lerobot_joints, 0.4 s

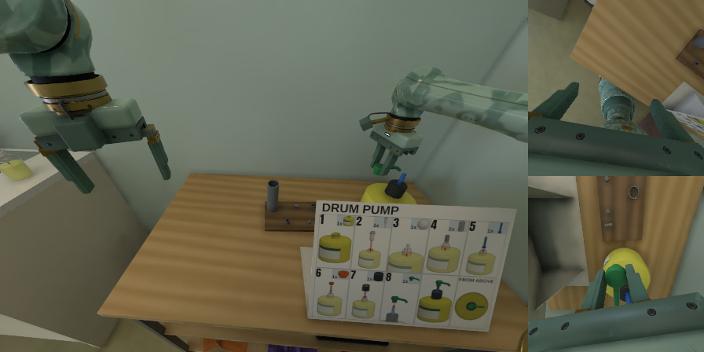R joints 131 71 -117 90 138 -116 152, 470 -476 252, -1 -1 -100, 99 -12 0, 30. L joints 139 30 -108 97 159 -109 97, 458 129 362, 0 0 -100, 0 -100 0, 110. Torso joints 301. Base. Camera 164 -26 550, 76 -23 -61, -29 -96 0
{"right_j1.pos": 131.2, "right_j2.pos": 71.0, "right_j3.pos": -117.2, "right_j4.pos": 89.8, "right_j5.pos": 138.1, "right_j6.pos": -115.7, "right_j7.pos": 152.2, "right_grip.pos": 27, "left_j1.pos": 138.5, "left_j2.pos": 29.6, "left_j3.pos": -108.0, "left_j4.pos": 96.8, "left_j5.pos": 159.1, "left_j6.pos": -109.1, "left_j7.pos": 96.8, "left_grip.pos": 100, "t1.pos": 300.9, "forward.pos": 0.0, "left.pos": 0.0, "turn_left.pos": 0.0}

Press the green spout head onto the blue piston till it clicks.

{"right_j1.pos": 130.9, "right_j2.pos": 72.0, "right_j3.pos": -116.8, "right_j4.pos": 86.6, "right_j5.pos": 137.8, "right_j6.pos": -116.9, "right_j7.pos": 149.1, "right_grip.pos": 18, "left_j1.pos": 138.6, "left_j2.pos": 29.5, "left_j3.pos": -108.0, "left_j4.pos": 96.8, "left_j5.pos": 159.1, "left_j6.pos": -109.1, "left_j7.pos": 96.8, "left_grip.pos": 100, "t1.pos": 300.9, "forward.pos": 0.0, "left.pos": 0.0, "turn_left.pos": 0.0}
